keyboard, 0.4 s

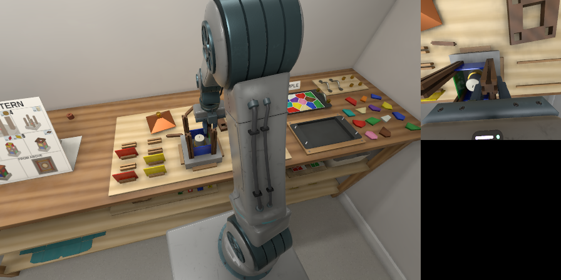R -2 554 493, 0 100 0, 97 0 23, 26. Camera 681, 0 78 62, 100 0 0

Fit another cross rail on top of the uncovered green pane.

> a1 r85 w3 e1
